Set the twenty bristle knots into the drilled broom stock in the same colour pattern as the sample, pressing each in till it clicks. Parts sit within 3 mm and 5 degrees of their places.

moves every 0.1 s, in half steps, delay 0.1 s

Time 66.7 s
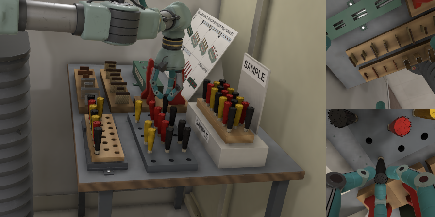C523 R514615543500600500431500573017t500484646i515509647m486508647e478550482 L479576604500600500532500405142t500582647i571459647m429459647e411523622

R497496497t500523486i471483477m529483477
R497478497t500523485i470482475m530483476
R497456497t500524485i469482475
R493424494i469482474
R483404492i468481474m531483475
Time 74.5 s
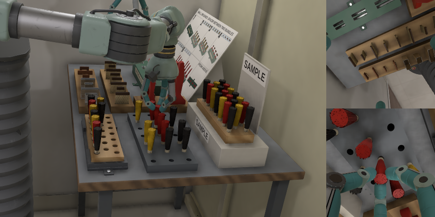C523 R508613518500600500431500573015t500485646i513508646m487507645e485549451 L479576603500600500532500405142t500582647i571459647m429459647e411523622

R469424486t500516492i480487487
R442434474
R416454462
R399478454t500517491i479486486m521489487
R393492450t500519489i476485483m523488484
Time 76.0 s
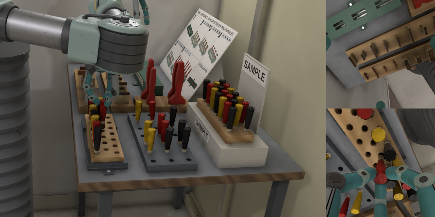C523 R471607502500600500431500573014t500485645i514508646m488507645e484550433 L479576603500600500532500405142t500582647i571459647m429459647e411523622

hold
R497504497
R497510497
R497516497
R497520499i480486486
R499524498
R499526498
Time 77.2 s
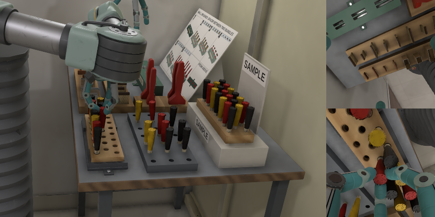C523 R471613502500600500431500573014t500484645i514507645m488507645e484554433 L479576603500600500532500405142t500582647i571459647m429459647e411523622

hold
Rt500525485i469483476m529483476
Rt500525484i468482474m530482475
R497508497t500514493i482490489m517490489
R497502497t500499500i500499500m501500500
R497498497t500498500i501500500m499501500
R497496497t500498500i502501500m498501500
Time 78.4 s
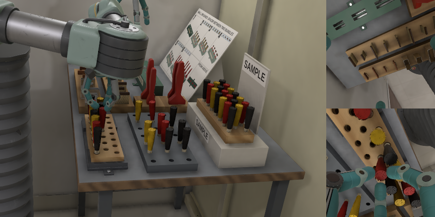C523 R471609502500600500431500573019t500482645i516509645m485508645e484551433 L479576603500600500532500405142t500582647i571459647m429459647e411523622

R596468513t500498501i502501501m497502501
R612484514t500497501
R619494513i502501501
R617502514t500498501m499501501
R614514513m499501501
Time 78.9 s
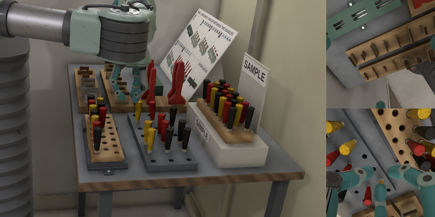C523 R493603505499600500431500573025t500480646i518510646m483510646e485544436 L479576603500600500532500405142t500582647i571459647m429459647e411523622

R598532512
R571550507
R539558504
R516552501
R504536500
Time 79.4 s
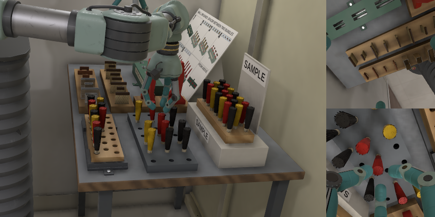C523 R510612507499600500431500573027t500479647i518510646m482511647e485549442 L479576603500600500532500405142t500582647i571459647m429459647e411523622

hold
hold
hold
hold
Rt500504500i497498500m504498500
Rt500505500i496498500m505497500
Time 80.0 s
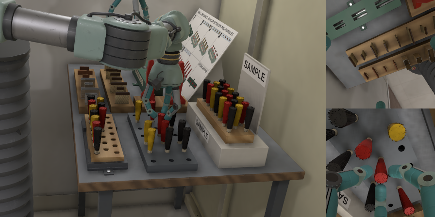C523 R511615507500600500431500573026t500479647i518510646m482511647e485550442 L479576603500600500532500405142t500582647i571459647m429459647e411523622

Rt500505500
Rt500504500i496498500m504498500
Rt500506497i493496497m508495496
Rt500515492i481489488m520488487
R497494499t500522487i473484480m527484479
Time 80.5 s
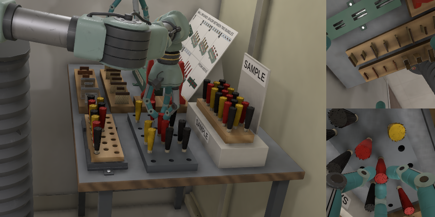C523 R511615507500600500431500573017t500484647i515509647m486508647e485550442 L479576603500600500532500405142t500582647i571459647m429459647e411523622

R497478499t500518490i476486484m524486483
R497458497i477487484m523487484
R486436493t500518489i476486483m524487483
R470424487t500519489
R439434478
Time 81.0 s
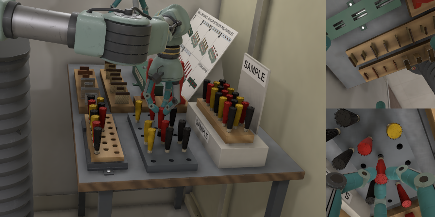C523 R510610507500600500431500573014t500485646i514508646m487507646e485547441 L479576603500600500532500405142t500582647i571459647m429459647e411523622

R415454469t500520488i474485481m526486481
R396478462
R388492459
R386500458i474484481
R388504459
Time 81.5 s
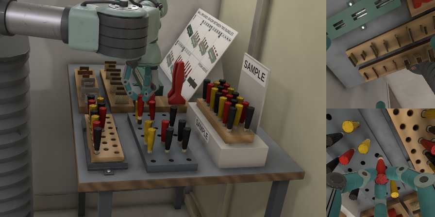C523 R491601500501600500431500573014t500486645i514508646m487507646e484544429 L479576603500600500532500405142t500582647i571459647m429459647e411523622

R401512462i473484480m527486480
R417520468
R444526480
R471528489
R489520496
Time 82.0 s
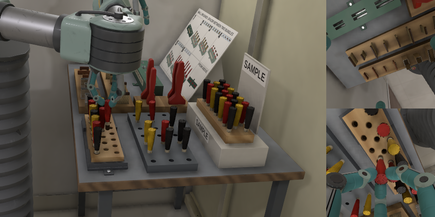C523 R473605494501600500431500573014t500486645i514508646m488507646e482548424 L479576603500600500532500405142t500582647i571459647m429459647e411523622

hold
hold
hold
R497504499
R496510500
R496516500
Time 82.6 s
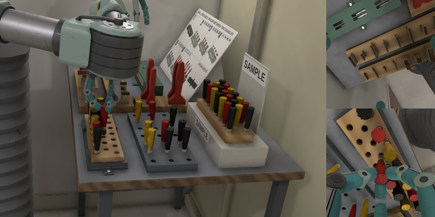C523 R473607494500600500431500573014t500486645i514508646m488507646e482549424 L479576603500600500532500405142t500582647i571459647m429459647e411523622

R497520499
R497524499
R497526499
R497524499
R497520499
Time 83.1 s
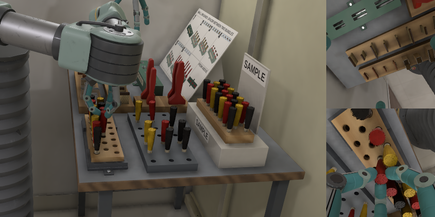C523 R472613494500600500431500573014t500486645i514508645m488507645e482553424 L479576603500600500532500405142t500582647i571459647m429459647e411523622

R497518499
Rt500522487i471484478m529486479
R499516498t500524485i470483477m530483476
Rt500525484i469483476m531483475
hold
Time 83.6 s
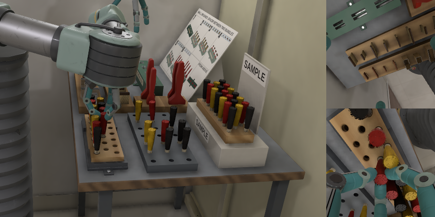C523 R473613494500600500431500573013t500486645i514507645m488506645e482553424 L479576603500600500532500405142t500582647i571459647m429459647e411523622

Rt500525484i468482475m531482474
R497510499t500513493i482490490m518490489
R497502499t500500501i499500500m501500500
R497498499t500499500i501501500m499501500
R497496497t500498500i502501500m498502500
R497484497i501501500
R497464497i501501500
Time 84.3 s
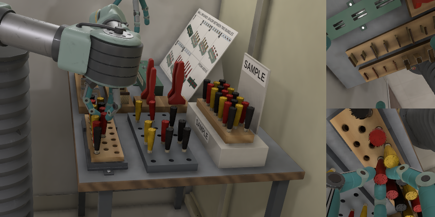C523 R473613494500600500431500572018t500483646i516508645m486508645e482553424 L479576603500600500532500405142t500582647i571459647m429459647e411523622

R515446495t500500499
R546442490
R580452483t500498501i501501501m498501501
R607470479t500497501m497502501
R621486475t500497501i502501501m497502501
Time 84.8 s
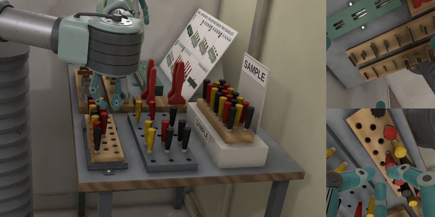C523 R481604492500600500431500573021t500481645i517509646m484509646e482545422 L479576603500600500532500405142t500582647i571459647m429459647e411523622

R627494474t500498501i501501501
R626502472
R626508472
R606526477
R574550483
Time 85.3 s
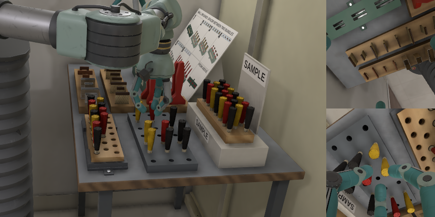C523 R506604487499600500431499573026t500479647i518510647m482510646e482543421 L479576603500600500532500405142t500582647i571459647m429459647e411523622

R540562490
R515558495
R504538498
hold
hold
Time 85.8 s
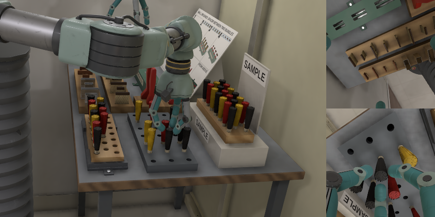C523 R516614485500600500431500572026t500479647i518510647m482510646e482549424 L479576603500600500532500405142t500582647i571459647m429459647e411523622

R498500501
hold
hold
R497498499t500504500i496498500m503498500
Rt500505500i495497500m504498500
Rt500505500
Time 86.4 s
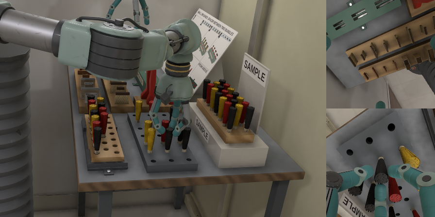C523 R516615485500600500431500573021t500482647i516509647m484509646e482550424 L479576603500600500532500405142t500582647i571459647m429459647e411523622

Rt500501500i499499500m501500500
Rt500510495i487492492m512493493
Rt500519489i476486483m523486484
R497494499t500522487i473484480m526485481
R497474499i473485480m526485481
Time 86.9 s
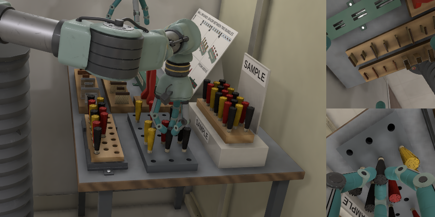C523 R516616485500600500431500573015t500485645i513507646m486508645e482550424 L479576603500600500532500405142t500582647i571459647m429459647e411523622

R497448499t500523486i471484477m529483478
R497418499t500524485i470483476m530483477
R496394500
R488376499i469483476m530483476
R473376499
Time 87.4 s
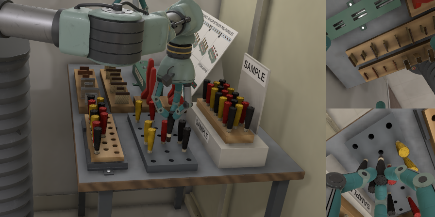C523 R516599485500600500431500573014t500486645i513507645m487508645e482540423 L479576603500600500532500405142t500582647i571459647m429459647e411523622

R438412500
R402460499
R377504497
R369528497
R367544498
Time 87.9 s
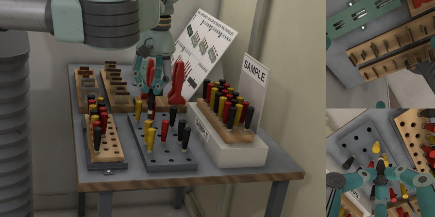C523 R499590485501600500431501573014t500486645i513507645m487508645e480535418 L479576603500600500532500405142t500582647i571459647m429459647e411523622

R372554500
R392562499
R418566498
R449560499
R473548499
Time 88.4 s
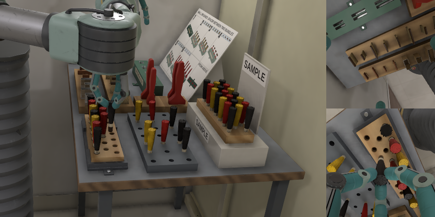C523 R477602485501600500431501573014t500486645i513507645m487508645e480544415 L479576603500600500532500405142t500582647i571459647m429459647e411523622

R489528501
hold
hold
hold
Rt500524485i468484475m530481476
hold
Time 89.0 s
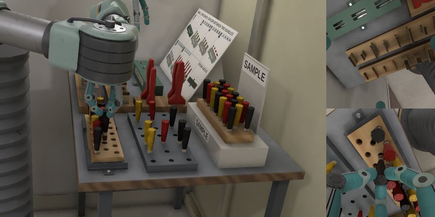C523 R475607485500600500431500573014t500486645i513507645m487508645e480549416 L479576603500600500532500405142t500582647i571459647m429459647e411523622

R499500498
R499506498
R498512496
R498518496
R497522499
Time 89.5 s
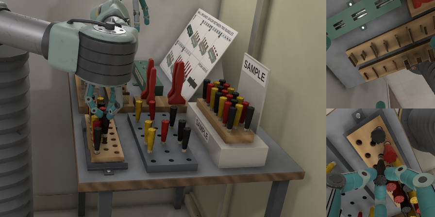C523 R475609485500600500431500573014t500486645i513507645m487507645e480549415 L479576603500600500532500405142t500582647i571459647m429459647e411523622

R498526501
R498526501
R497524499
R497516499
hold
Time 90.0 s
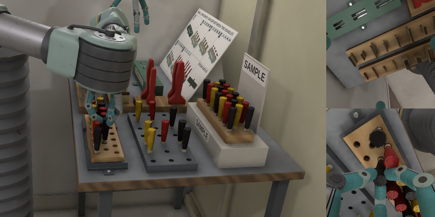C523 R475613485500600500431500572013t500486645i512507645m486507645e479552415 L479576603500600500532500405142t500582647i571459647m429459647e411523622

Rt500525484m532482474
Ri468482474
Rt500526484i468482473
Rt500526483m532481473
Rt500520488i474485481m526485481
R499506498t500507497i490494495m510494495
R499500498t500499500i500501500m500501500
R498496496t500498500i501501500m498501500
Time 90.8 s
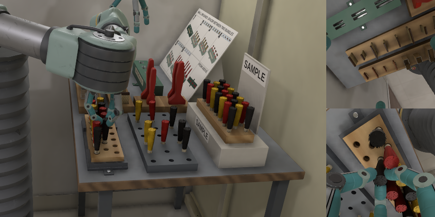C523 R475613485500600500431500573015t500485645i513507645m486508645e479553416 L479576603500600500532500405142t500582647i571459647m429459647e411523622

R498492496t500498500i501501500
R497476497
R502456499i501500500
R527444496
R557444494
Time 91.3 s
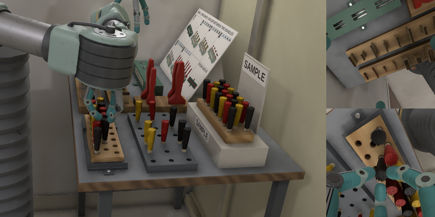C523 R475609485500600500431500573019t500483645i515509646m484509645e479551415 L479576603500600500532500405142t500582647i571459647m429459647e411523622

R589460492t500498501i502501501m499501501
R608478490t500497501i503502501m498501501
R616500488t500497501
R611516488t500498501m498501501
R584540490
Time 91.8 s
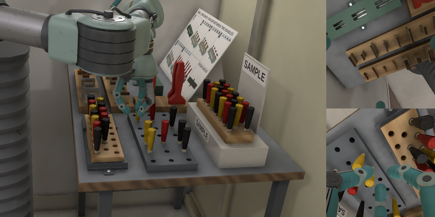C523 R498604483499600500431500573025t500480646i518510646m482510646e480545415 L479576603500600500532500405142t500582647i571459647m429459647e411523622

R550558494t500499500i501500500
R521558497
R506546499
R500526500
hold
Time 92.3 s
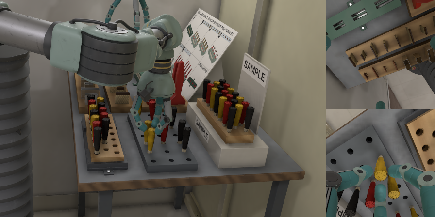C523 R504615483500600500431500573026t500479646i518510646m482510646e480550417 L479576603500600500532500405142t500582647i571459647m429459647e411523622

hold
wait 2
Rt500504500i496498500m504498500
hold
Rt500504500i496498500m504498500
R499498498t500501500i499500500m501500500
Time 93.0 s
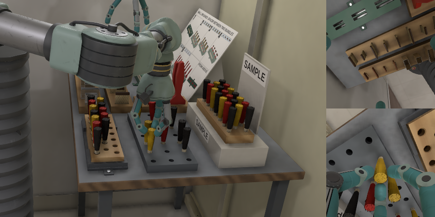C523 R504615483500600500431500573020t500482646i516509647m485509647e480551417 L479576603500600500532500405142t500582647i571459647m429459647e411523622

Rt500511495i486492492m514492492
Rt500519490i476486484m523486484
R497488499t500516491i479487486m521488486
R497468499t500518490i478486485m522488485
R493444499m521489486
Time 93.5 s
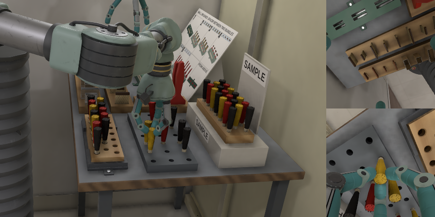C523 R505615483500600500431500573015t500484645i513508645m487507645e480551417 L479576603500600500532500405142t500582647i571459647m429459647e411523622

R485424496m521488486
R461426492
R430444486
R404470483
R389490479
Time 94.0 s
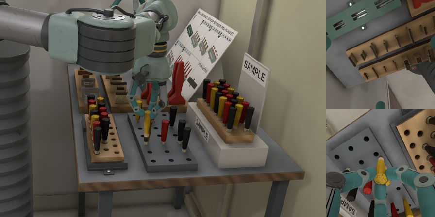C523 R497602481500600500431500573014t500484645i513508645m488507645e479543412 L479576603500600500532500405142t500582647i571459647m429459647e411523622

R393504479t500520489i475484482m524487483
R405516480t500522486i472482478m527485480
R430524486t500525484i470481475m529484477
R456530492
R480524496t500519489i475484482m523487484
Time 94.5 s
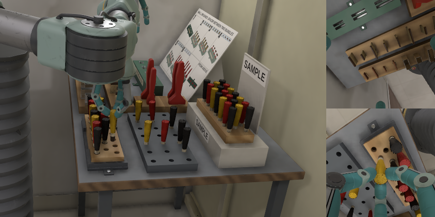C523 R478604478501600500431500573014t500485645i513508645m488507645e476547407 L479576603500600500532500405142t500582647i571459647m429459647e411523622

R493514499t500517491i478485484m521488486
R497504499
Rt500518490
hold
hold
R499504498
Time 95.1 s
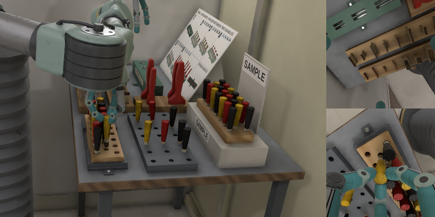C523 R476607477500600500431500573014t500485645i513508645m488507645e476549407 L479576603500600500532500405142t500582647i571459647m429459647e411523622

R499510498
R499516498
R497520499
R498524501
R497526499
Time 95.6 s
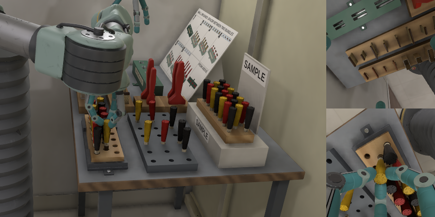C523 R477611477500600500431500573014t500485645i513508645m488507645e476551407 L479576603500600500532500405142t500582647i571459647m429459647e411523622

R497524499
R497520499
R497518499t500521488i475483481m524487483
Rt500524485i472481477m527485479
Rt500527483i467481473m532482473
